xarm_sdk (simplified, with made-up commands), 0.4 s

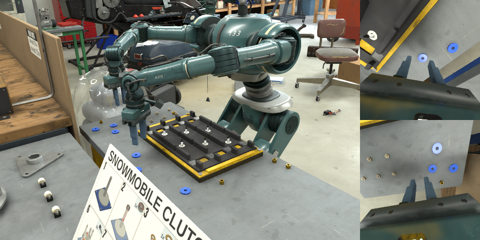R 499 -230 100, -1 0 -100, 100 7 -1, 22. L 562 71 67, 0 0 -100, 84 54 0, 44. Base. Camera 979 1039 585, -48 -78 -40, -84 54 -5
right.set_servo_cartesian([499.1, -229.7, 100.0, -179.6, -0.1, 94.1])
right.set_gripper_position(170)
left.set_servo_cartesian([562.2, 71.2, 66.7, -179.9, -0.3, 122.5])
left.set_gripper_position(341)
base.move(0.0, 0.0, 0.0)

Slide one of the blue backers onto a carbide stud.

right.set_servo_cartesian([499.0, -229.6, 100.1, -179.6, -0.1, 94.1])
left.set_servo_cartesian([580.0, 67.1, 25.6, -180.2, 0.1, 125.4])
